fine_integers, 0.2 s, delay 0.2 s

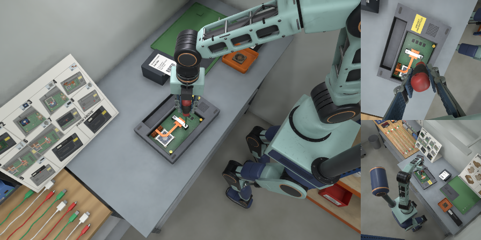R 403 245 184, 0 0 -100, -83 -56 0, 31. Base. Camera 177 574 884, 27 -36 -89, -79 -61 0
40333,24458,18410,27727,-14670,-18,3127,0,0,0

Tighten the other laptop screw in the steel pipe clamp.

40324,24451,19018,27738,-14649,-15,0,0,1,2
